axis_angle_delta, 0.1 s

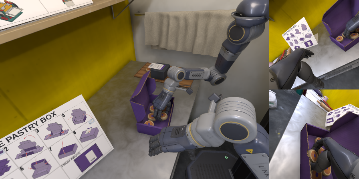R 430 -75 28, 0 0 -100, 72 69 0, 43, tips 15 16 124, 24 74 125, 6 74 125, -10 42 59, -22 40 53. L 416 218 194, 0 0 -100, -95 32 0, 96, tips 15 12 123, 21 -106 124, 4 -106 125, -13 -107 122, -28 -104 102. Base. Camera 459 470 640, 15 -78 -61, -99 -9 -12

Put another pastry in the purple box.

right position: 0.1 0.0 -0.3; rotation: -0.62 -0.72 -0.32 0.1; thumb: 0.0 -0.1 0.0; index: 0.0 0.1 0.0; middle: 0.0 0.1 0.0; ring: 0.0 -0.1 0.0; little: 0.0 0.0 0.0
left position: 0.0 0.0 0.0; index: 0.0 0.1 0.0; middle: 0.0 0.1 0.0; ring: 0.0 0.0 -0.1; little: -0.1 0.0 0.0
base: 0.0 0.0 0.0
